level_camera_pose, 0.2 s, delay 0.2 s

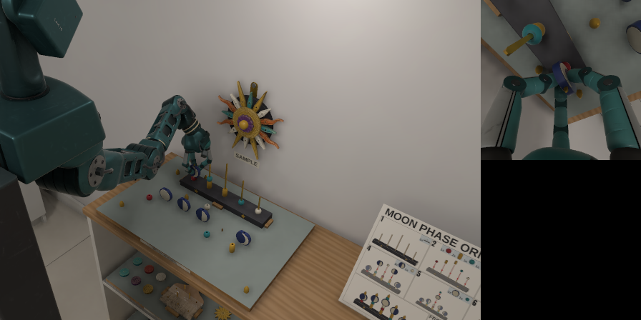R -90 859 1132, 0 100 0, -99 0 13, 9, tips 0 -10 149, 17 10 152, -7 4 149. Base. Camera 952, 5 58 81, 100 -8 0
R477715533500600500401500513009t500500500i500500500m500500500 B500500500

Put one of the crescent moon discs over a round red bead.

R477715533501600500401501513035t500485504i506503500m485509504
